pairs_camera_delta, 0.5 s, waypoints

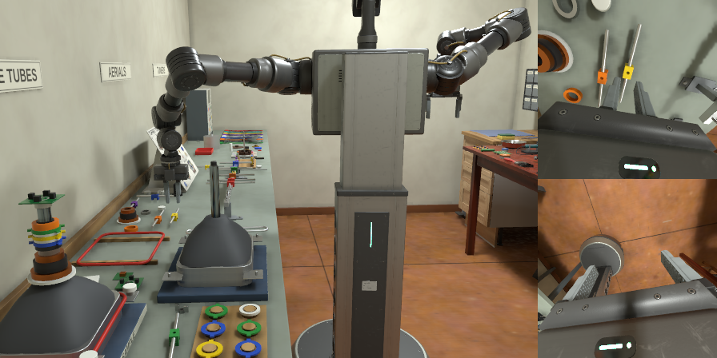R 703 -258 1937, 2 97 23, 100 -3 5, 110. L -329 70 1645, 2 97 23, 100 -2 2, 25. Base. Camera 516, -2 -97 -23

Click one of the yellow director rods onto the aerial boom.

R: position x=+0 y=+0 z=+0 | L: position x=+1 y=+49 z=+14 rotation rx=-0.1 ry=+0.7 rz=+0.4 | base forward=+0 left=+0 turn_left=+0.0
